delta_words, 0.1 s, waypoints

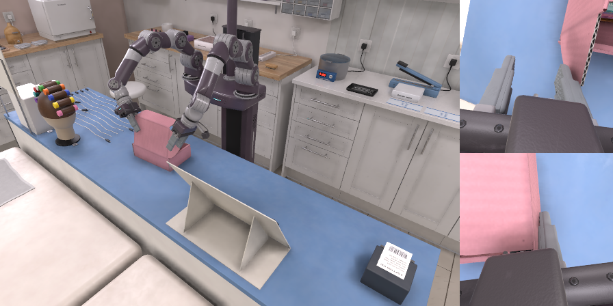R -410 707 1217, 48 72 -50, -47 -27 -84, 9. L -220 693 1057, -51 86 -2, 49 31 82, 49. Base. Camera 860, 1 57 82, 100 -2 0

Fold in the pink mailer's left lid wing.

R down 1 cw 1 tipleft 1 close 9 L right 5 down 7 away 19 tipaway 1 cw 1 tipleft 1 open 1 B500500500
